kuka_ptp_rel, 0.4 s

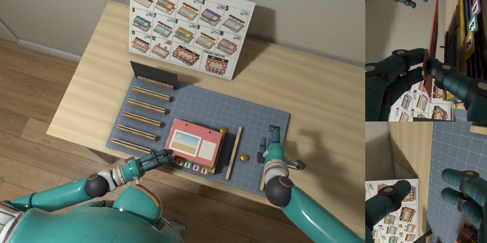R joints 63 96 -72 138 -153 47 82, 466 -298 966, 76 11 -64, -63 -10 -77, 32, tips 0 -25 146, 12 24 147, -12 24 147. L joints 1 33 -46 130 -21 -10 39, 317 -21 923, 65 -76 4, -1 -6 -100, 0, tips 0 7 145, 12 -6 146, -12 -5 146. Torso joints 479. Base. Camera 165 -121 1839, 29 10 -95, 31 -95 0

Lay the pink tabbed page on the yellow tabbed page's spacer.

L: PTP_REL {A1 -2.22, A2 -2.55, A3 1.48, A4 -2.91, A5 -0.79, A6 4.28, A7 -0.03}
